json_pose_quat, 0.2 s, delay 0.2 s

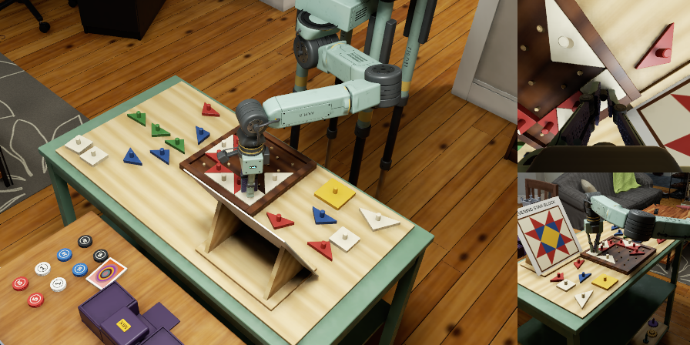R 692 166 877, 0 0 -100, 62 78 0, 10. Base. Camera 1541 945 2038, -54 -48 -69, -68 73 3
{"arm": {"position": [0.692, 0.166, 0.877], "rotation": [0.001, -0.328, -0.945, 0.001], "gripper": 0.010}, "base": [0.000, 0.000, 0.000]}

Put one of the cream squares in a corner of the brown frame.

{"arm": {"gripper": 0.024}}
